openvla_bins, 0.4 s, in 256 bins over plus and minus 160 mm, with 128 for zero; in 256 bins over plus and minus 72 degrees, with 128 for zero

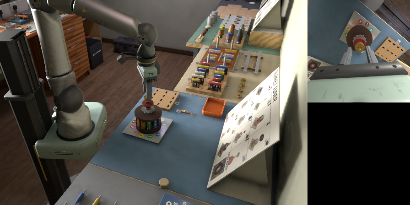R -24 -39 984, 1 82 57, -26 -55 80, 40. Base. Camera 703, -1 -82 -57

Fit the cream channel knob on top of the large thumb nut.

140 157 78 128 114 118 99 128 128 128
